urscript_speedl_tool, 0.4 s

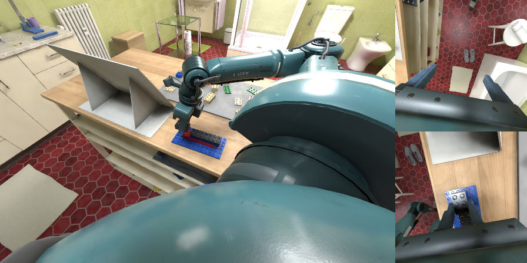R -47 391 369, -20 98 8, 39 1 92, 31. L -592 145 134, 0 100 0, -46 0 -89, 110. Base. Head -48 49. Camera 462, 0 76 65, 100 0 0

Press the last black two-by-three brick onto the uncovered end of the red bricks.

speedl(in_tool([-0.028, 0.002, 0.032, 0.00, 0.00, 0.01]), a=5) # right
rq_move(255) # right
speedl(in_tool([0.000, 0.000, 0.000, 0.00, 0.00, 0.00]), a=5) # left
rq_move(0) # left
set_base([0.000, 0.000, 0.000])
set_head([0.00, 0.00])
